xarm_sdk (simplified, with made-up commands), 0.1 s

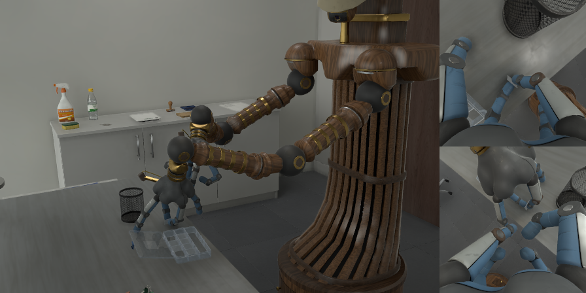R 817 189 100, 40 56 -72, 1 -79 -61, 15, tips 0 0 179, 35 0 132, 0 34 132, -35 0 132. L 913 231 17, 6 -36 -93, 16 -92 36, 1, tips 0 11 177, 116 0 177, -1 -9 175, -116 0 177. Camera 1344 1606 667, -40 -88 -27, -91 42 -3
right.set_servo_cartesian([816.9, 188.8, 100.0, -140.0, -18.8, -14.7])
right.set_gripper_position(64)
right.move_thumb(0.0, -0.3, 178.8)
right.move_index(34.6, 0.3, 132.5)
right.move_middle(0.2, 34.0, 132.4)
right.move_ring(-34.6, 0.0, 132.4)
left.set_servo_cartesian([912.7, 231.0, 17.1, 158.9, 0.2, 9.6])
left.set_gripper_position(3)
left.move_thumb(0.0, 11.0, 177.5)
left.move_index(115.6, 0.0, 176.8)
left.move_middle(-0.7, -9.4, 175.4)
left.move_ring(-115.8, 0.0, 177.2)

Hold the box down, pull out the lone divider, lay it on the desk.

right.set_servo_cartesian([816.7, 188.7, 100.2, -140.0, -18.9, -14.7])
right.set_gripper_position(63)
right.move_thumb(0.0, 0.5, 178.0)
right.move_index(34.7, 0.4, 132.4)
right.move_middle(0.2, 34.1, 132.3)
right.move_ring(-34.8, 0.0, 132.3)
left.set_servo_cartesian([912.4, 234.2, 22.9, 158.9, 0.1, 9.6])
left.set_gripper_position(63)
left.move_thumb(0.0, 18.0, 178.5)
left.move_index(133.1, 0.0, 167.8)
left.move_middle(0.3, -17.9, 177.8)
left.move_ring(-132.3, 0.0, 168.2)
